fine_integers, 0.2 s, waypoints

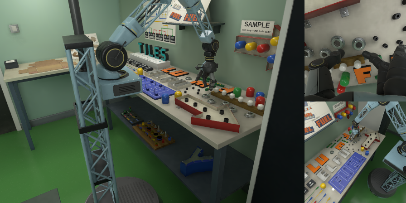R 732 74 95, 0 -1 -100, 15 99 -1, 52, tips 0 -44 176, 30 119 162, 0 31 177, -30 119 162. Camera -162 -1074 630, 34 84 -42, 92 -39 -4
73153,7410,9542,-2438,-31291,96,5244,0,-4424,17569,3034,11869,16228,0,3150,17702,-3034,11868,16228

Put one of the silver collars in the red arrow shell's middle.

73197,8437,7725,-2711,-31272,-39,5649,0,-4164,17598,3034,12368,15828,0,3809,17782,-3034,12368,15828
